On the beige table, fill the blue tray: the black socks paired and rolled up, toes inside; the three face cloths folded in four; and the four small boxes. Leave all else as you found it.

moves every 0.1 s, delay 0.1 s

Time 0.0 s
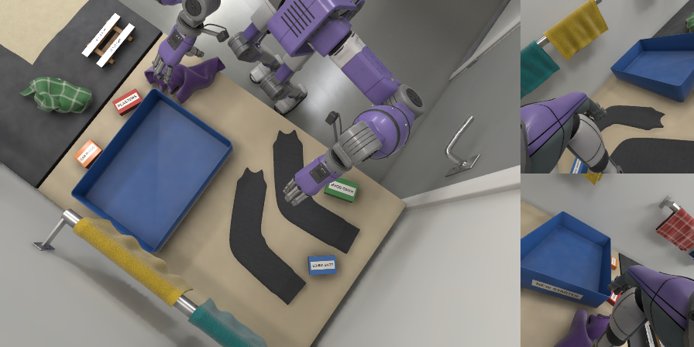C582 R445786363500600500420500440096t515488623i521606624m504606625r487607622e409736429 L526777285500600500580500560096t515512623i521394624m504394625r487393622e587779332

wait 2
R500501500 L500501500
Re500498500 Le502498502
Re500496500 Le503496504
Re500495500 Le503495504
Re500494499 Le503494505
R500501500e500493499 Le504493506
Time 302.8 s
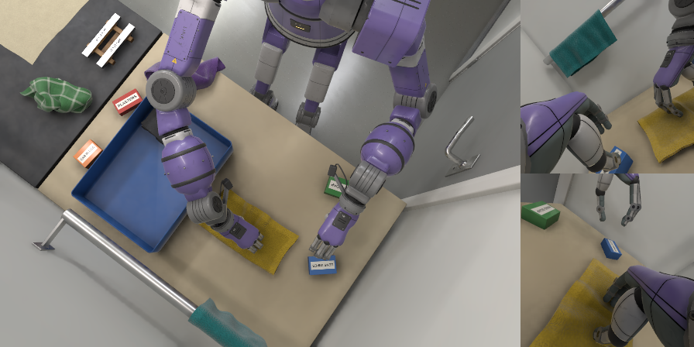C582 R488820254502600499581498441044t515518624i521576626m504576625r487576622e446752334 L536797248480591465546541579040t515481624i521426625m504425625r487425621e600786340

Rt500496500i500505500m500504500r500505500
Rt500494500i500506500m500506500r500506500
Rt500495500
hold
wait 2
R500497500
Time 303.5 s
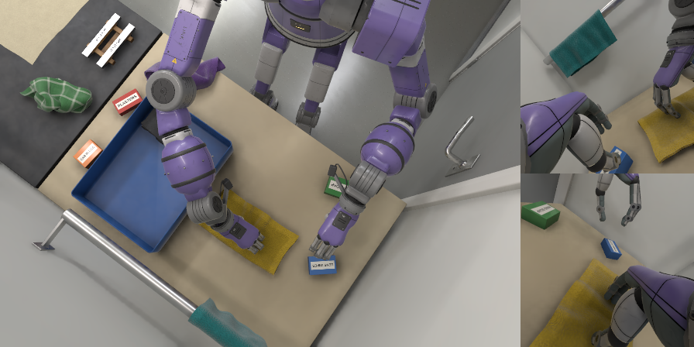C582 R488820254502600499581498441056t515512624i521582626m504582625r487583622e446752334 L536797248480591465546541579040t515481624i521426625m504425625r487425621e600786340

R500491500
R503490505
R509495513
R510499515
R506500509
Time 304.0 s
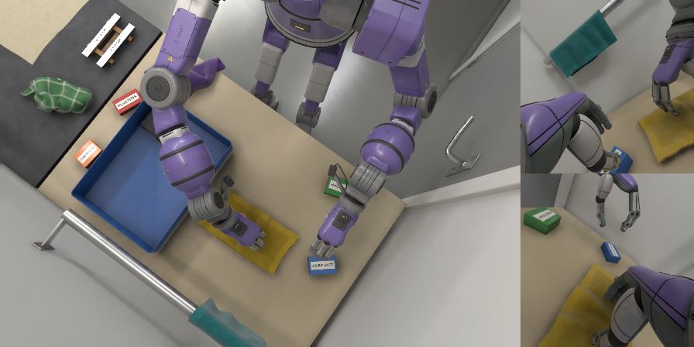C582 R490817257502600498580498441056t515512624i521582626m504582625r487583622e442750336 L536797248480591465546541579040t515481624i521426625m504425625r487425621e600786340

hold
hold
R500505500t500501500i500499500m500499500r500499500
R499510501
R499511501
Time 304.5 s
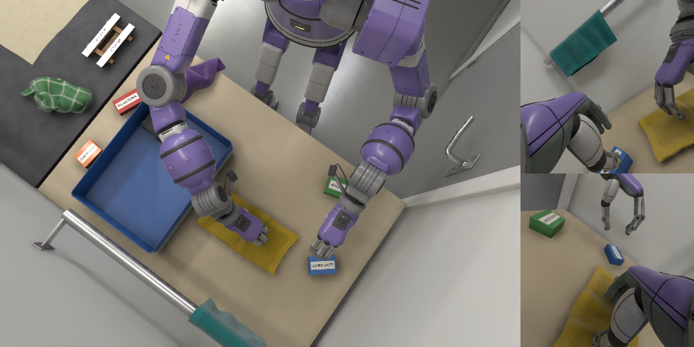C582 R491818259502600499581498441056t515512624i521582626m504582625r487583622e440751337 L536797248480591465546541579040t515481624i521426625m504425625r487425621e600786340

R500508500
R500506499
R500505500
hold
hold
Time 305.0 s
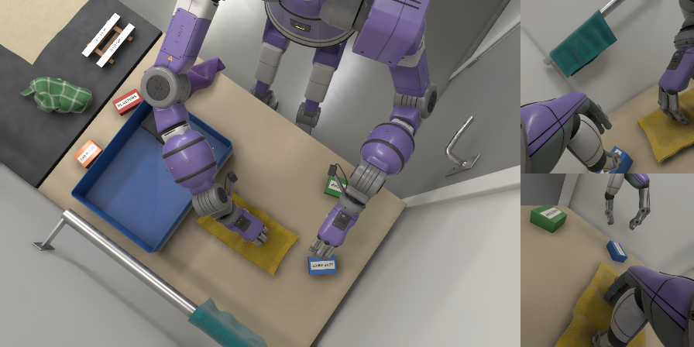C582 R491822259502600498581497441054t515512624i521581626m504581625r487582622e442753337 L536797248480591465546541579040t515481624i521426625m504425625r487425621e600786340

Rt500503500i500497500m500497500r500497500
Rt500506500m500499500r500494500
Rt501516498i500491499m500496499
Rt502525496i500487498m500493499r500495500
Rt502526494i500485497m500491499r500496500
Rt501518496i500488498m500491499r500494500
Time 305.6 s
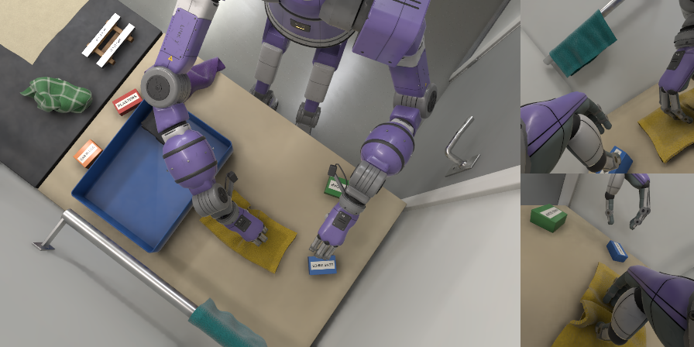C582 R491822259502600498581497441029t516530622i521571624m504576624r487576622e442753337 L536797248480591465546541579040t515481624i521426625m504425625r487425621e600786340

Rt500507499r500493500
Rt500499501i500496500m500496500r500493500
Rt500496502i500498501m500497501r500494500
Rt500495502i500499501m500498501r500495500
Rt500495502i500500501
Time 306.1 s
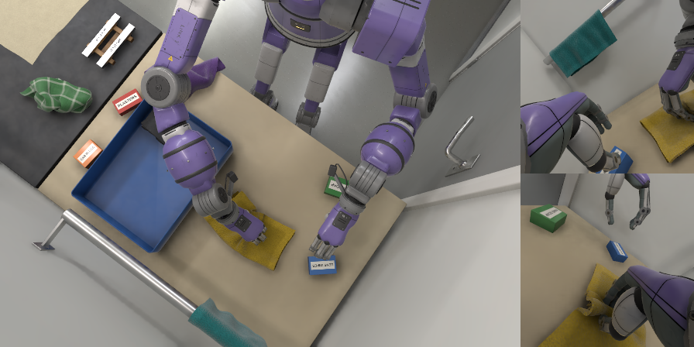C582 R491822259502600498581497441016t515535622i521565624m504568624r487566622e442753337 L536797248480591465546541579040t515481624i521426625m504425625r487425621e600786340

Rm500499500r500497500
Rt500496501r500497500
hold
Rt500497501
Rt500496501i500502500r500501500
R499502500500500500500m500499501r500505500
Rt500496502i500502501
R499503501500500499500t500499502i500499501r500500499
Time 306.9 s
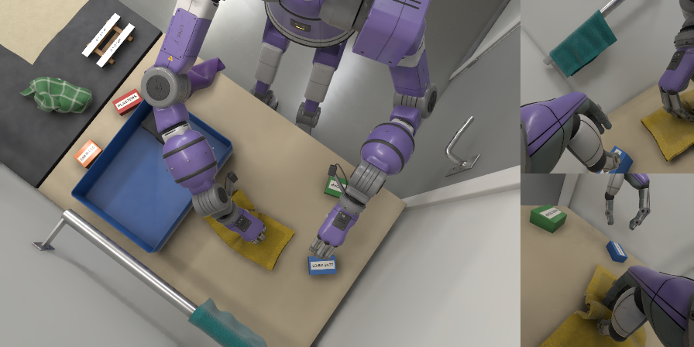C582 R491822259502600498581497441022t515530623i521566625m504567625r487565622e442753337 L536797248480591465546541579040t515481624i521426625m504425625r487425621e600786340

Rt500503500i500499500m500499500r500496500
Rt502516495i500491497m500494498r500494500
R499503501500499500500t503527490i500484495m500490497r500495500
Rt503528488i499483494m500490496
R499502501500500499500i499486495
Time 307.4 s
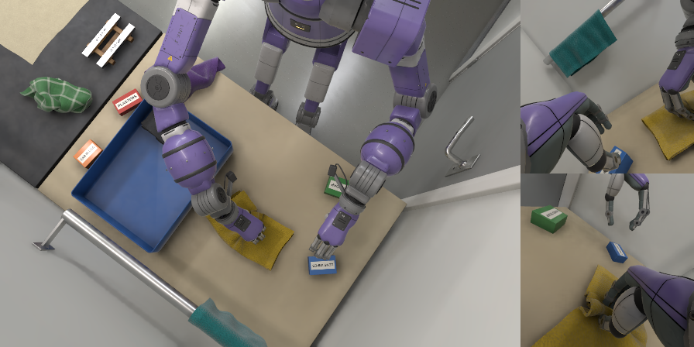C582 R491822259503600497581496441009t515538622i521561624m504562624r487560622e442754338 L536797248480591465546541579040t515481624i521426625m504425625r487425621e600786340

Ri499486495m501493497r500498500
R499502500499500499500m501493498
R499502500t504523489m501492498
Ri500485495r500498500
Rt503524489
